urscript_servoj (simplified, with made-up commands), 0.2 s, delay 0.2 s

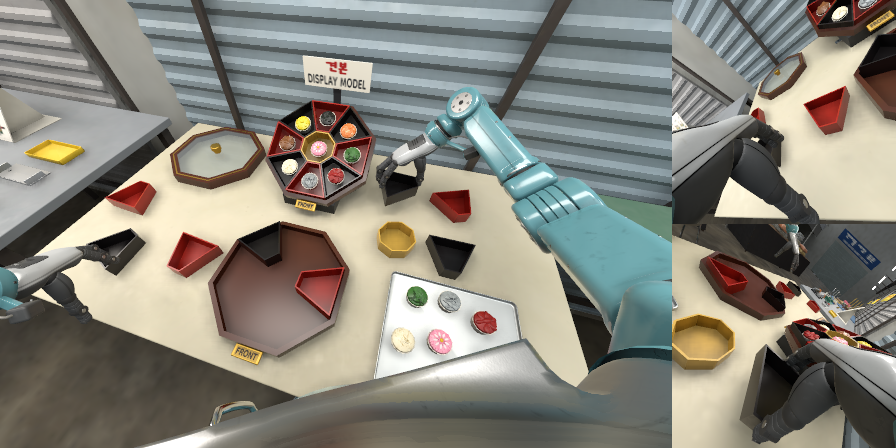R joints 60 35 -32 59 82 -89 -71, 564 -297 91, 0 0 -100, 20 98 0, 87, tips 15 -3 125, 21 99 126, 4 99 125. L joints -4 101 -17 126 47 -36 59, 408 392 101, 0 0 -100, -100 5 0, 96, tips 15 12 123, 21 -106 124, 4 -106 125. Torso joints 336. Base. Head -13 53. Camera 132 -16 534, 59 -14 -79, -22 -98 0
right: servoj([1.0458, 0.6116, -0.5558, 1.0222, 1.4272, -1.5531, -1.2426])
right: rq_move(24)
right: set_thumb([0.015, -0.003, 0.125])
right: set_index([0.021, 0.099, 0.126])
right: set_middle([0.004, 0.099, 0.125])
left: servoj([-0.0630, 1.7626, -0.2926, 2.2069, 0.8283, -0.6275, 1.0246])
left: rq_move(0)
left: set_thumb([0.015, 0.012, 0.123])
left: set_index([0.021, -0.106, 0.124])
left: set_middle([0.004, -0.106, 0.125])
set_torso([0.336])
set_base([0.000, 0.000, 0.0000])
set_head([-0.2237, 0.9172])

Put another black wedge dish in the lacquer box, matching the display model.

right: servoj([0.7860, 0.8016, -0.5040, 1.5439, 1.5527, -1.5527, -1.0749])
right: rq_move(63)
right: set_thumb([0.016, 0.028, 0.125])
right: set_index([0.021, 0.077, 0.127])
right: set_middle([0.004, 0.088, 0.125])
left: servoj([-0.0634, 1.7629, -0.2924, 2.2062, 0.8291, -0.6270, 1.0240])
